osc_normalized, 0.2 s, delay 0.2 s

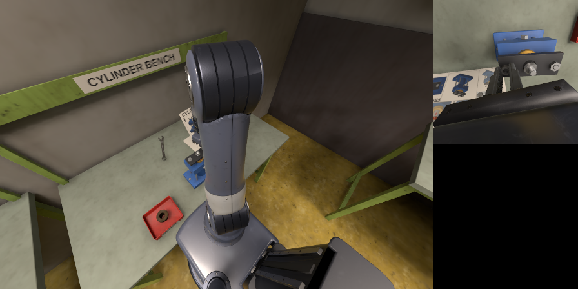R 351 -151 213, 0 0 -100, -22 98 0, 16. Base. Camera -4 102 780, 46 -42 -78, -68 -73 0

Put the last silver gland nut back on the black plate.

[0.000, 0.000, 0.000, -0.003, -0.001, -0.675, 1.00, 0.000, 0.000, 0.000]
